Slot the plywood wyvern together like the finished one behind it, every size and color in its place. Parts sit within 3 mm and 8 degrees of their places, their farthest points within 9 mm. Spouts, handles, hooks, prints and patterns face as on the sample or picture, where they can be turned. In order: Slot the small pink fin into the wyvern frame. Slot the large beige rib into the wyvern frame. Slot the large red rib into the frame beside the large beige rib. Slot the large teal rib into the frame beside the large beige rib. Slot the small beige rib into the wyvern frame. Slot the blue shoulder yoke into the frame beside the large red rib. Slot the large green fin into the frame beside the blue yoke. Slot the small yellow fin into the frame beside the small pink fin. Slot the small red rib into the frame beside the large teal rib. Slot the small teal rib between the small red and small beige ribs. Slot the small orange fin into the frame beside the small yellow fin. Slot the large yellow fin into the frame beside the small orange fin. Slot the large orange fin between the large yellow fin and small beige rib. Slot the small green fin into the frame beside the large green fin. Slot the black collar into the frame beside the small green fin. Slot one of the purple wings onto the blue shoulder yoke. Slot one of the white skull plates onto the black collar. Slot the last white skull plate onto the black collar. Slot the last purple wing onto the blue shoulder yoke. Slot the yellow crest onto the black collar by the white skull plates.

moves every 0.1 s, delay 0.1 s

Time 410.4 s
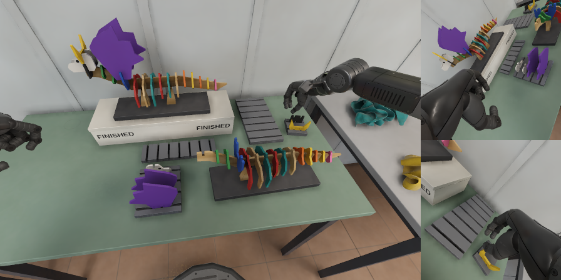C549 R577614392498600506473494596013t515533625i524561625m506561625r490540566l479539560e617553297 L407579305500600500456500410022t517479606i517428608m506456574r490460566l479461559e364547215 E492547

R533516526500519499500
R528522523500518500500
R521525518501516500500e485508513
R512524510501512499500
R505517504500508499500
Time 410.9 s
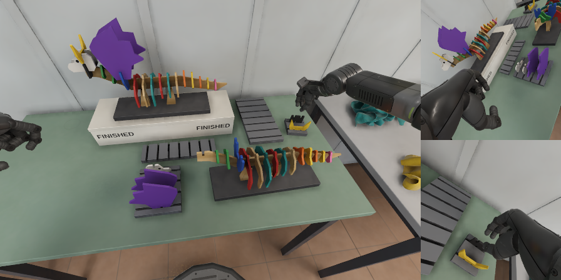C549 R592625404500600506504494600013t515533625i524561625m506561625r490540566l479539560e609557303 L407579305500600500456500410022t517479606i517428608m506456574r490460566l479461559e364547215 E492547

R501509500
R500502499
hold
hold
hold
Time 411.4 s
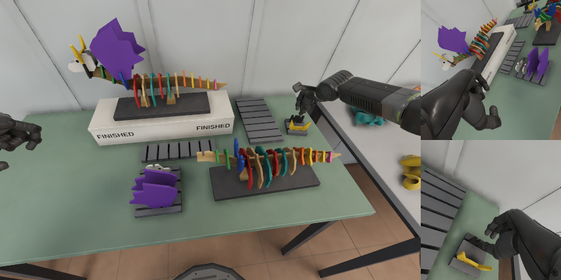C549 R592629404501600506509494599013t515533625i524561625m506561625r490540566l479539560e608558304 L407579305500600500456500410022t517479606i517428608m506456574r490460566l479461559e364547215 E492547

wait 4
R500503499501500500500
R500509499
R500516499
R500518500500501500500
R500515500
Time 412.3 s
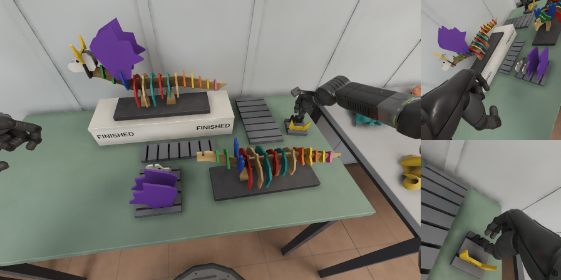C549 R592634404501600506509494599013t515533625i524561625m506561625r490540566l479539560e607561305 L407579305500600500456500410022t517479606i517428608m506456574r490460566l479461559e364547215 E492547

R500511500t500503500i500497500m500497500
R499506500t500505500i500495500m500495500
R500503499t500505500i500495500m500495500
Rt500505500i500494500m500495500
R501497499t500505500i500494500m500495500
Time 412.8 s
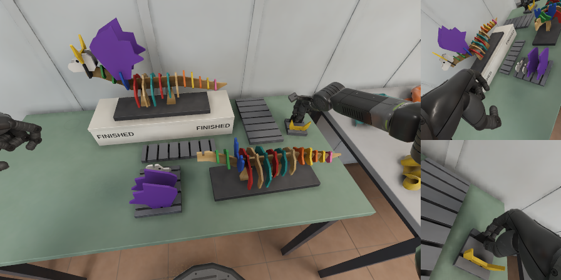C549 R592638404501600506510494599004t515537625i524556626m506556626r490540566l479539560e606563305 L407579305500600500456500410022t517479606i517428608m506456574r490460566l479461559e364547215 E492547

R501494499t500504498i499498499m500498499
R500490500t501514495i498494497m499495497r500500498l500500498
R500479500500498500500t502523490i497491495m499492494r500500497l501500497
R498469498500496500500t503525489i498489495m499490494
R494463494500492501500i498488495m499489495r500500497l501501497e512482492
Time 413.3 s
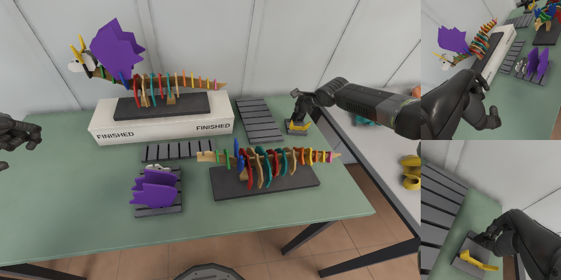C549 R592630404501600506507494600001t515539624i523555625m506555625r490540563l479539557e609559304 L407579305500600500456500410022t517479606i517428608m506456574r490460566l479461559e364547215 E492547

R488464489500487501500t503523490r500500497e514481488
R480467483500484500500l500500498
R471469478500481500500m500489494r500500497l500500498
R465475473500481500500
R463480471500481500500r500501497l500501498
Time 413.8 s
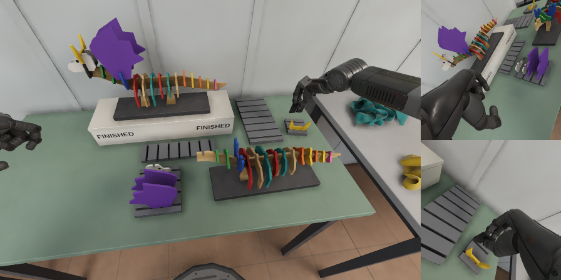C549 R580614394499600507478493597000t515539624i524554625m505555625r491540559l479540554e616552297 L407579305500600500456500410022t517479606i517428608m506456574r490460566l479461559e364547215 E492547

R462483470500481500500
R462484470499480501500l500501498
R461485470499480501500r499501498
R462485471500480500500e503493496
R462485471500481500500
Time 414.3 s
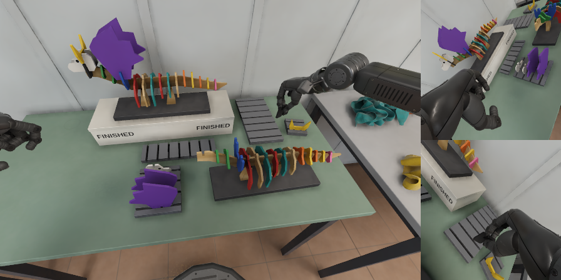C549 R560606379497600506446493584000t515539624i524554625m506555625r490542556l478541552e620550293 L407579305500600500456500410022t517479606i517428608m506456574r490460566l479461559e364547215 E492547

R461485470499481500500
R461485470499481500500
R462485470499480501500
R461484470500480501500
R462485471500481500500
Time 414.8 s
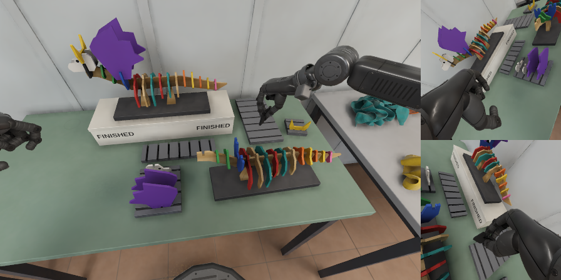C549 R540598363495600504420493559000t515539624i524554625m506555625r490542556l478541552e619548294 L407579305500600500456500410022t517479606i517428608m506456574r490460566l479461559e364547215 E492547

R462484471499481500500e489492512
R462485471499481500500e489493512
R462485470500481501500e486492514
R463485471500481500500e484495515
R462484471500480500500e482494517
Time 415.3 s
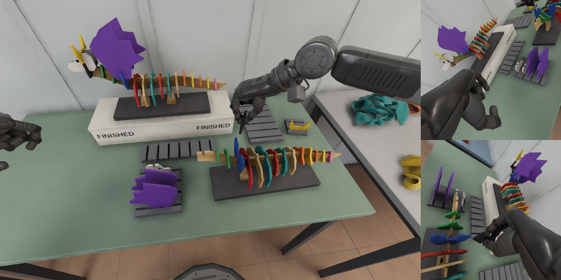C549 R520590347494600502404494529000t515539624i524554625m506555625r490542556l478541552e612545301 L407579305500600500456500410022t517479606i517428608m506456574r490460566l479461559e364547215 E492547

R461486470499480500500e478495519
R461487470499481501500e476495519
R463489471500481501500e476497518
R468499475500483500500e476501517
R475509480500486500500e480506514
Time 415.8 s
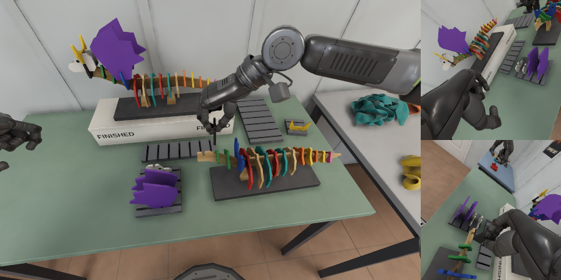C549 R500585332494600500400494494000t515539624i524554625m506555625r490542556l478541552e600543310 L407579305500600500456500410022t517479606i517428608m506456574r490460566l479461559e365547215 E492547

R486515488499490500500e487507509
R495516495499494501500i496487494m500489494r500501499l500501499
R500510499500497501500
hold
hold
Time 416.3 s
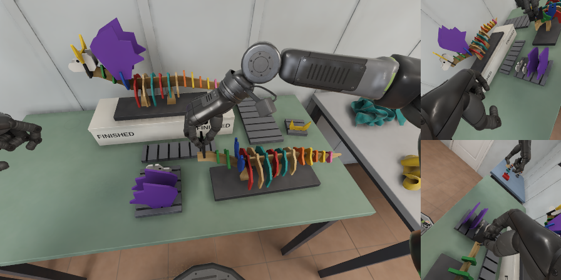C549 R496591328494600499402494484000t515539624i523554625m507555625r490543555l478542551e596546313 L407579305500600500456500410022t517479606i517428608m506456574r490460566l479461559e365547215 E492547

hold
R502502499501501500500
R503504499501502500500
R503505499
R502505500
R501505500t504523490i498488495
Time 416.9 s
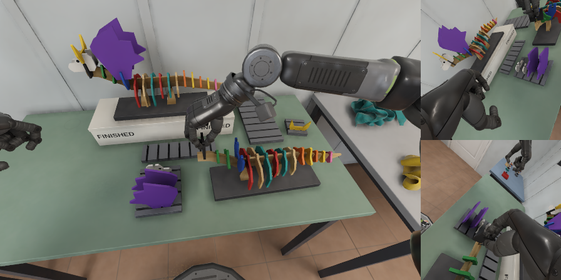C549 R496593328494600500401494485000t515539624i523554625m507555625r490543555l478542551e597546313 L407579305500600500456500410022t517479606i517428608m506456574r490460566l479461559e365547215 E492547

R501505500
R501505500
R501506500
R501507500
R502508500
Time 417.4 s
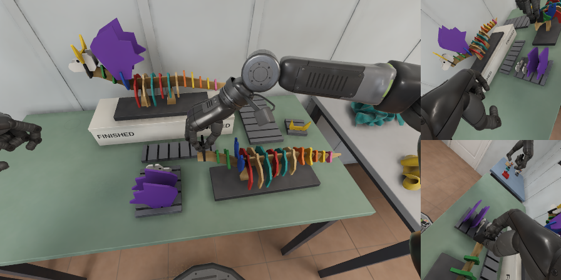C549 R496595328493600500401494485000t516539624i523554625m507554625r490543555l478542551e597548313 L407579305500600500456500410022t517479606i517428608m506456574r490460566l479461559e365547215 E492547

R502508500
R501508500
R501508500
R502508500
R502508500
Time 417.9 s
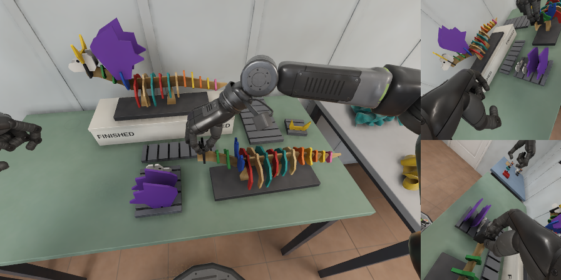C549 R496598328493600500401494485000t516539624i523554625m507554625r490543555l478542551e597549313 L407579305500600500456500410022t517479606i517428608m506456574r490460566l479461559e365547215 E492547

R501508500
R501506500
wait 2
R501502500t501512496i499494498m499495498
R501499500t501500500i500499500m500499500
Rt500499500i500501500m500501500
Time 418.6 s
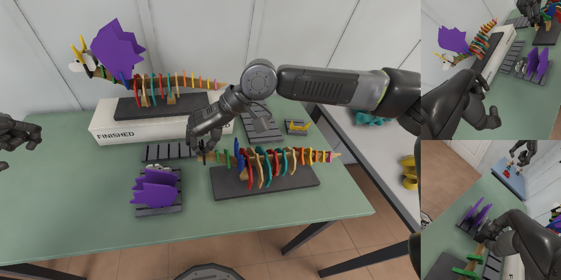C549 R496599328494600500401494485001t515539624i524555625m507555625r490543555l478542551e597550313 L407579305500600500456500410022t517479606i517428608m506456574r490460566l479461559e365547215 E492547

R501499500t500499500i500501500m500501500
R502498500t500499499i500502499m500502499
R502496500t500498500i500503500m500503500
R501491500t500497500i499504500m500504500
R500485500m500503500r500500501
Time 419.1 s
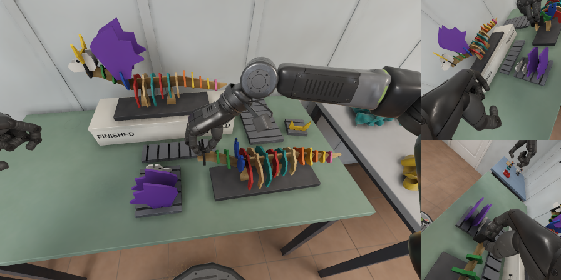C549 R496597328494600500401494485008t516535624i524559625m507559625r490543555l478542551e597549313 L407579305500600500456500410022t517479606i517428608m506456574r490460566l479461559e365547215 E492547

R498483500i500502500r500499504l500499501
R496485500500499499500r500497505l501498505e494491503
R494491499499499499500r500498506l501497505e492493504
R492496498m499500501r500499503l501498506e492495504
R495501499r500500502l500500503
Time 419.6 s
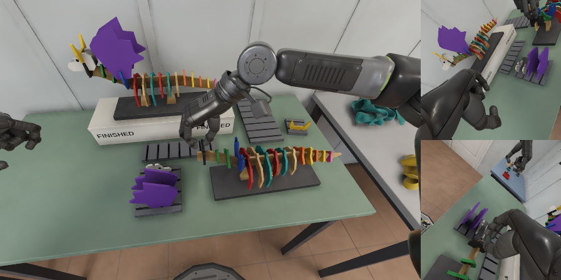C549 R493591328495600499401495484012t516534624i523561625m507560625r490540562l479539556e594545314 L407579305500600500456500410022t517479606i517428608m506456574r490460566l479461559e365547215 E492547

R499504500r500500502l500500503
R502506500t499499500
R503507501r500500502
R503508500r500500502l501500501
R502510500r500500502
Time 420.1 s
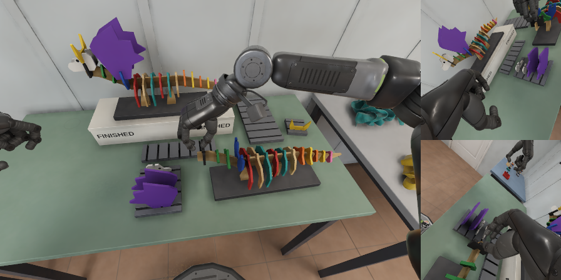C549 R493594328494600499401494484011t516535624i523561625m506560626r490540564l478539559e594547315 L408579305500600500456500410022t517479606i517428608m506456574r490460566l479461559e365547215 E492547

R501508500
Rt500497501
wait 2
R501498500500499500500t499497501
R501492500500498501500t499496501
R497487499501492503500t500497501
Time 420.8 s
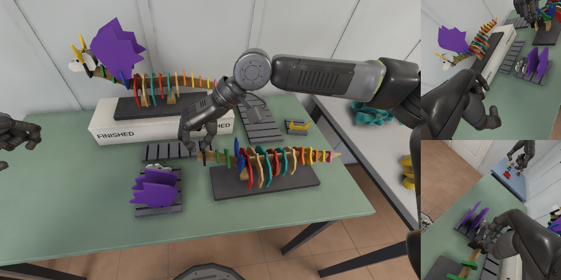C549 R493594328495600499401495484013t515533624i523561625m506560626r490540566l479539559e594547315 L407579305500600500456500410022t517479606i517428608m506456574r490460566l479461559e365547215 E492547

R494488498502486503500t500501500
R490492496502482504500
R487497495502482504500e483506508
R486500495503482504500e482506508
R487501495503482504500e480508508
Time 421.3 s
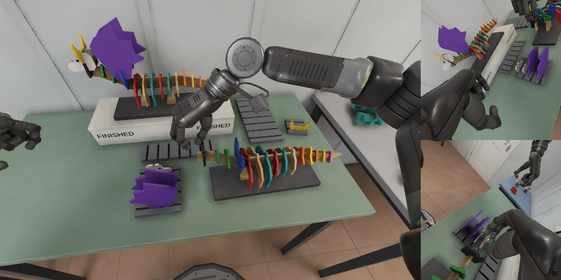C549 R488590326489599501410490458013t515533625i523561625m506560626r490540566l479539559e586550318 L407579305500600500456500410022t517479606i517428608m506456574r490460566l479461559e365547215 E492547

R487503495502482504500e479510508
R487502496503482504500
R487503495503482504500
R487502495503482504500
R487503495502482504500
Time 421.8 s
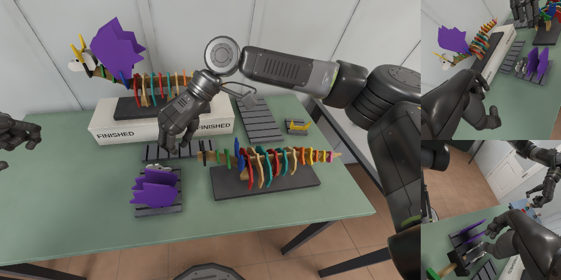C549 R480592324482598501430487430013t515533625i523561625m506560626r490540566l479539559e576555321 L408579305500600500456500410022t517479606i517428608m506456574r490460566l479461559e365547215 E492547

R487504496503482503500
R487504496503483503500
R487504496503483504500e476503503
R488505496503482504500e476504502
R488506496503482504500e474504502
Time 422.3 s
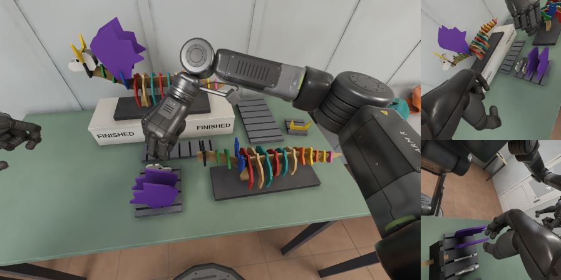C549 R472594322475597499457488411013t515533625i523561625m506560626r490540566l479539559e563558323 L408579305500600500456500410022t517479606i517428608m506456574r490460566l479461559e365547215 E492547

R488507496502482504500e474505501
R489508496502482503500
R490509496503482503500
R491510497503482504500
R493511497503482504500
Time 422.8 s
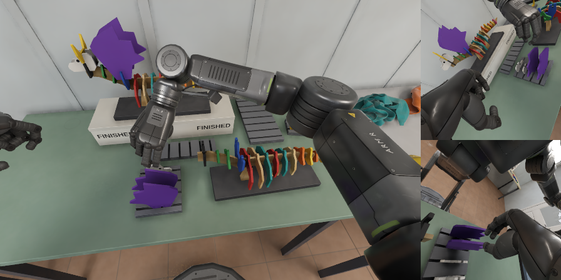C549 R466599320470595494489490401013t515533625i523561625m506560626r490540566l479539559e550561323 L408579305500600500456500410022t517479606i517428608m506456574r490460566l479461559e365547215 E492547

R495513498503483504500
R497513499502486503500
R499512499502490502500
R501507499501495501500
hold
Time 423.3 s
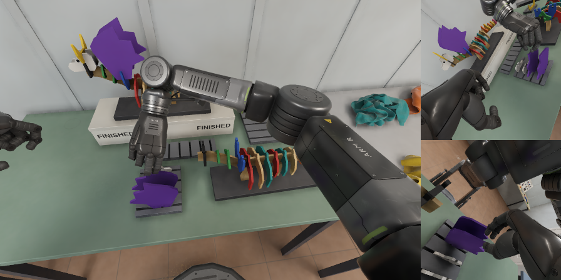C549 R463606319467594489515494401013t515533625i523561625m506560626r490540566l479539559e543564322 L408579305500600500456500410022t517479606i517428608m506456574r490460566l479461559e365547215 E492547

hold
hold
hold
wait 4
R502505500501499500500
R502511501e500501499
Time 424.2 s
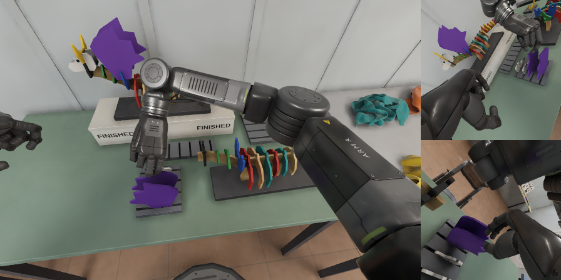C549 R464606319467594490516495401013t515533625i523561625m506560626r490540566l479539559e543564322 L408579305500600500456500410022t517479606i517428608m506456574r490460566l479461559e365547215 E492547

R502513500
R501511500t500504500i500497500m500497500
R501508500t500506500i500495500m500494500
R501504500t500506500i500495500
R501500499t500506500i500495500m500494500
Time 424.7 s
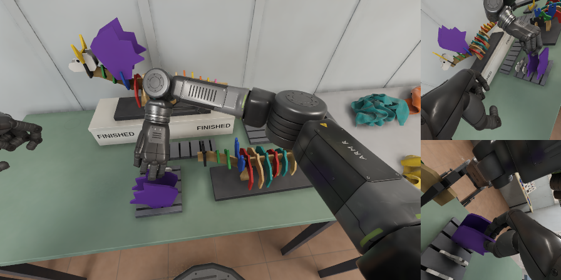C549 R464612320467594490516495401004t515537625i524557626m506556626r490540566l479539559e543566321 L408579305500600500456500410022t517479606i517428608m506456574r490460566l479461559e365547215 E492547

R501497499t500501499i500495500m500499499
R501494499t501507498i500497499m500497498
R501490499t502516494i498494497m500493496r500501498l500500498
R501481499500501500500t503525489i498491495m499489494r500500497
R501474500500504500500t503526489i497489495m499488494l501500497
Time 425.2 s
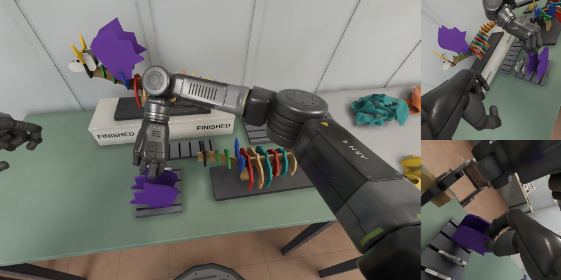C549 R464608319467594490515495401001t515539624i524555625m507555625r490541564l479539558e543565322 L408579305500600500456500410022t517479606i517428608m506456574r490460566l479461559e365547215 E492547

R502473502500510500500r500500497
R504477504500516500500t502523490i497488495r500500497l501500497e518488504
R505481506500519500500
R505482509500520500500r500500497l500500498
R505483511500519501500l500500498
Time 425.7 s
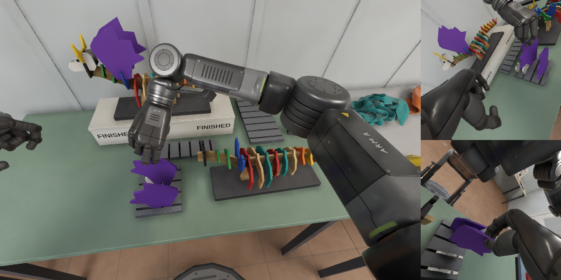C549 R465597323466594499488495401000t515540624i523555625m506555625r490540560l479539555e552559323 L408579305500600500456500410022t517479606i517428608m506456574r490460566l479461559e365547215 E492547

R505485513500519501500
R506487514500520500500r500501498l500501498
R506487514500520500500e519489500
R506488515500520500500
R507489515500520500500r499501499l500501499
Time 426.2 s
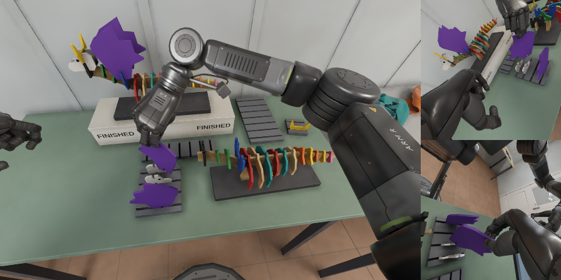C549 R467590331468594511454495412000t515540624i523555625m506555625r490541557l479540552e562555323 L408579305500600500456500410022t517479606i517428608m506456574r490460566l479461559e365547215 E492547

R508489515500519500500
R508489516501519501500
R507491516501519501500r500501499l500501499
R508491515500520500500e515487497
R509490515500520500500e514485497
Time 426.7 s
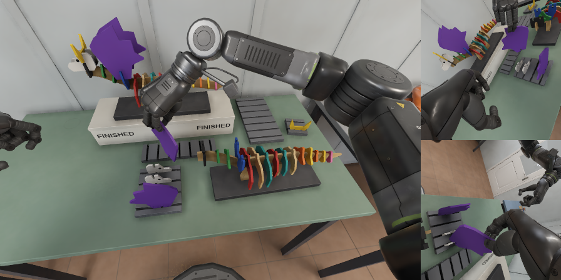C549 R471585340474594522425495434000t515540624i523555625m506555625r490542556l478542551e571551322 L408579305500600500456500410022t517479606i517428608m506456574r490460566l479461559e365547215 E492547

R509490515500519500500e515487496
R510492515500519500500e513487496
R511491514501520500500
R512490514501520500500
R513490513500519500500
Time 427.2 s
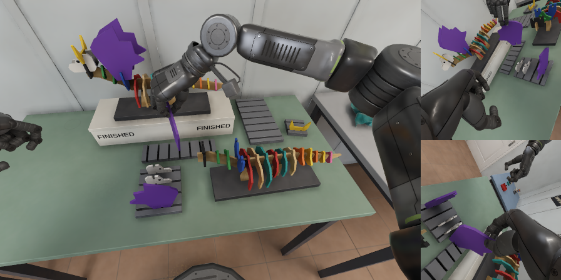C549 R476581348483594530407495464000t515540624i523555625m506555625r490542556l478542551e578544320 L408579305500600500456500410022t517479606i517428608m506456574r490460566l479461559e365547215 E492547

R514490511500520500500
R515490510500520501500
R516490507500519500500
R517489506500520500500e510480492
R518489503500520500500
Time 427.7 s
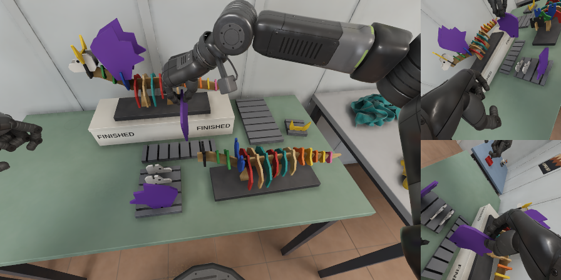C549 R484576354495594534400495499000t515540624i523555625m506555625r490542556l478542551e584535317 L408579305500600500456500410022t517479606i517428608m506456574r490460566l479461559e365547215 E492547

R519489502500520500500
R519490500500520500500
R519491498500520500500
R518491496500520500500
R518490495500520500500
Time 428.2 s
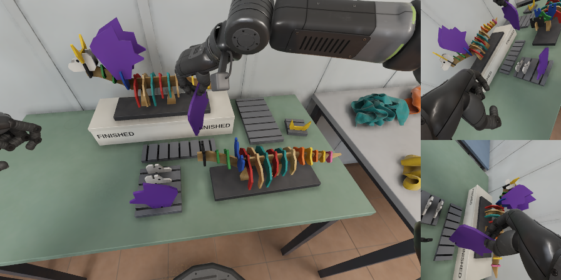C549 R493571353507594534406495535000t515540624i523555625m506555625r490542556l478542551e589527312 L407579305500600500456500410022t517479606i517428608m506456574r490460566l479461559e365547215 E492547

R518491494500520500500e504484492
R518492493500520500500
R518492492500519500500
R518492492500519500500
R518492492500520500500
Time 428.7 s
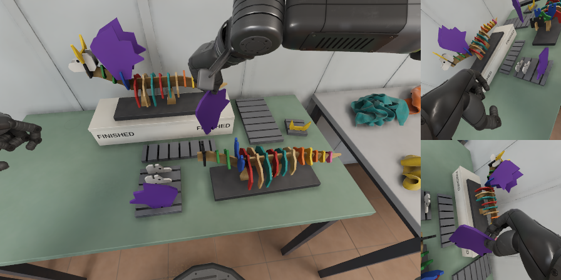C549 R503567350518594529424494565000t515540624i523555625m506555625r490542556l478542551e591521309 L407579305500600500456500410022t517479606i517428608m506456574r490460566l479461559e365547215 E492547

R517493492500520499500
R517493491500520499500
R517493490500519500500e496486494
R518494490500519500500
R518495490500519500500
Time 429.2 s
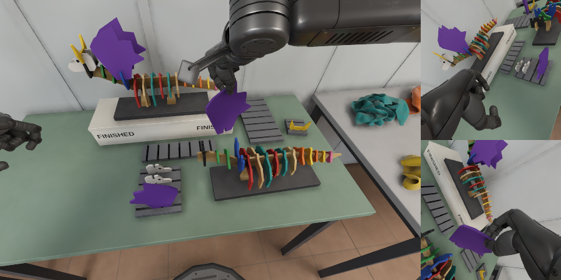C549 R512564345527594521452494588000t515540624i523555625m506555625r490542556l478542551e590514306 L407579305500600500456500410022t517479606i517428608m506456574r490460566l479461559e365547215 E492547

R518497490500520500500
R517500491500519500500
R512506494500515500500
R507509497500510499500
R504507499500505499500
